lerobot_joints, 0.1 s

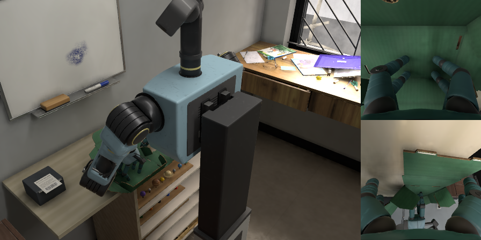R joints 46 53 -92 85 -59 43 -10, 367 -151 872, -13 67 -73, -98 -19 0, 112, tips 18 -84 120, 19 84 120, -19 85 119, -19 -85 120. L joints 25 15 -65 91 -153 88 152, 360 19 868, 4 0 -100, 1 100 0, 44, tips 19 30 131, 19 -30 131, -19 -30 131, -19 31 132. Torso joints 872. Base. Camera -526 713 1865, 55 -63 -55, -76 -65 0
{"right_j1.pos": 46.1, "right_j2.pos": 52.6, "right_j3.pos": -91.8, "right_j4.pos": 84.8, "right_j5.pos": -59.4, "right_j6.pos": 43.3, "right_j7.pos": -9.7, "right_grip.pos": 100, "right_thumb_x.pos": 18.5, "right_thumb_y.pos": -83.9, "right_thumb_z.pos": 119.9, "right_index_x.pos": 18.6, "right_index_y.pos": 84.3, "right_index_z.pos": 119.7, "right_middle_x.pos": -18.6, "right_middle_y.pos": 84.8, "right_middle_z.pos": 119.4, "right_ring_x.pos": -18.6, "right_ring_y.pos": -84.8, "right_ring_z.pos": 119.6, "left_j1.pos": 25.1, "left_j2.pos": 14.8, "left_j3.pos": -65.4, "left_j4.pos": 91.0, "left_j5.pos": -153.3, "left_j6.pos": 87.7, "left_j7.pos": 151.8, "left_grip.pos": 40, "left_thumb_x.pos": 18.5, "left_thumb_y.pos": 30.3, "left_thumb_z.pos": 131.0, "left_index_x.pos": 18.6, "left_index_y.pos": -30.2, "left_index_z.pos": 131.0, "left_middle_x.pos": -18.6, "left_middle_y.pos": -30.2, "left_middle_z.pos": 131.3, "left_ring_x.pos": -18.6, "left_ring_y.pos": 30.7, "left_ring_z.pos": 131.6, "t1.pos": 871.5, "forward.pos": 0.0, "left.pos": 0.0, "turn_left.pos": 0.0}

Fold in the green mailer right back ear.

{"right_j1.pos": 46.8, "right_j2.pos": 51.8, "right_j3.pos": -93.8, "right_j4.pos": 87.5, "right_j5.pos": -61.5, "right_j6.pos": 40.3, "right_j7.pos": -6.0, "right_grip.pos": 100, "right_thumb_x.pos": 18.5, "right_thumb_y.pos": -85.0, "right_thumb_z.pos": 119.0, "right_index_x.pos": 18.6, "right_index_y.pos": 85.3, "right_index_z.pos": 119.5, "right_middle_x.pos": -18.6, "right_middle_y.pos": 85.1, "right_middle_z.pos": 119.2, "right_ring_x.pos": -18.6, "right_ring_y.pos": -85.1, "right_ring_z.pos": 119.4, "left_j1.pos": 24.8, "left_j2.pos": 14.9, "left_j3.pos": -65.9, "left_j4.pos": 90.2, "left_j5.pos": -154.2, "left_j6.pos": 86.4, "left_j7.pos": 152.0, "left_grip.pos": 47, "left_thumb_x.pos": 17.7, "left_thumb_y.pos": 30.5, "left_thumb_z.pos": 132.0, "left_index_x.pos": 18.6, "left_index_y.pos": -37.1, "left_index_z.pos": 132.3, "left_middle_x.pos": -18.6, "left_middle_y.pos": -30.0, "left_middle_z.pos": 131.2, "left_ring_x.pos": -18.6, "left_ring_y.pos": 30.8, "left_ring_z.pos": 131.5, "t1.pos": 870.9, "forward.pos": 0.0, "left.pos": 0.0, "turn_left.pos": 0.0}
